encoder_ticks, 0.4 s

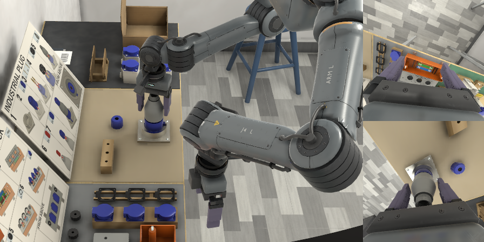R joints -13 0 -15 99 45 -85 86, 327 -202 99, 0 0 -100, 89 -45 0, 70. L joints 53 64 -91 122 -67 -31 142, 290 290 212, 0 0 -100, 0 100 0, 94. Torso joints 680. Base. Camera 573 1152 1271, -18 -73 -66, -98 21 3
1895,2044,1877,3173,2563,1086,3027,70,2656,2779,1013,3435,1281,1699,3658,94,680,0,0,2048

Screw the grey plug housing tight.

1869,2064,1911,3198,2299,1081,2710,70,2656,2779,1013,3435,1280,1699,3659,94,680,0,0,2048
